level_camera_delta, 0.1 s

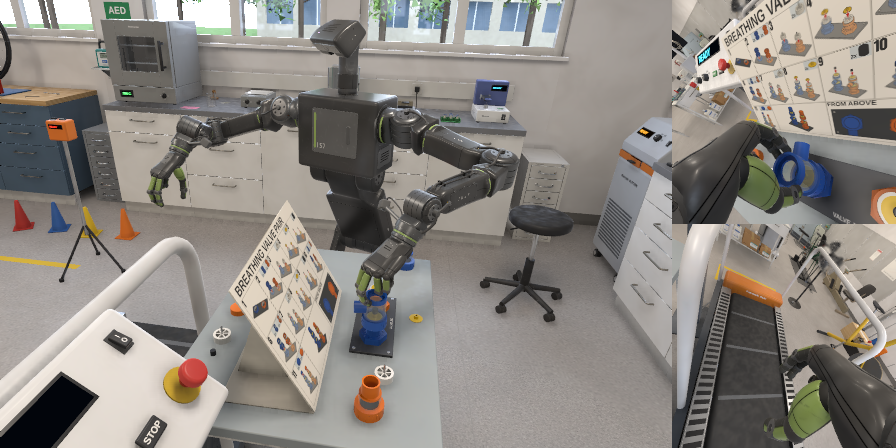R -488 511 1239, 2 100 -3, -62 -1 -78, 64, tips 15 7 124, 24 86 126, 6 86 125, -10 41 66, -22 39 59. L 105 561 824, 1 100 1, 81 -2 59, 42, tips 16 -18 125, 24 -74 125, 6 -75 125, -10 -40 59, -21 -40 54. Base. Camera 692, 1 43 90, 100 -3 0

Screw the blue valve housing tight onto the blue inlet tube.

R500500500500500500499t500500500i500500500m500500500r500500500l500500500 L500500499499538501486t500482497i499508499m500509498r500499498l500501499 B500500500
